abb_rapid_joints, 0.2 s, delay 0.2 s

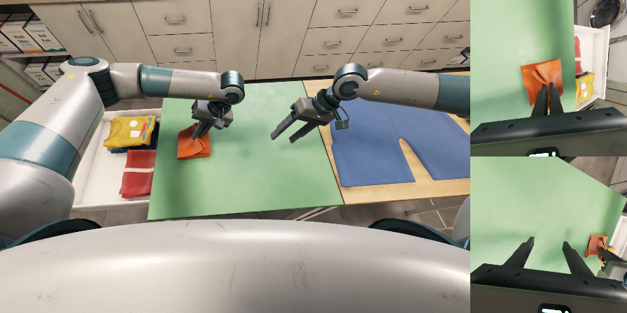R joints 76 56 -95 122 -91 59 56, 476 -177 910, -5 42 -90, -10 90 43, 75. L joints 74 18 -97 104 -106 115 -85, 500 146 881, -6 53 -85, -10 84 53, 5. Torso joints 762. Base. Head 0 63. Camera 119 -2 1466, 45 0 -89, 0 -100 0
T_ROB_R: MoveAbsJ [76.5,56.2,-95.1,121.9,-91.4,58.7,56.0], vmax, fine, tool0;
T_ROB_R: g_MoveTo 75.3;
T_ROB_L: MoveAbsJ [73.6,18.0,-96.9,104.0,-105.6,114.6,-84.6], vmax, fine, tool0;
T_ROB_L: g_MoveTo 5.3;
Set_torso [761.9];
Set_base [0.0,0.0,0.0];
Set_head [0.0,63.1];

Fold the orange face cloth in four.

T_ROB_R: MoveAbsJ [76.4,56.1,-95.1,121.8,-91.5,58.6,56.0], vmax, fine, tool0;
T_ROB_L: MoveAbsJ [75.8,9.9,-106.1,95.1,-102.4,113.9,-83.5], vmax, fine, tool0;
T_ROB_L: g_MoveTo 4.5;
Set_base [0.0,-0.1,0.0];
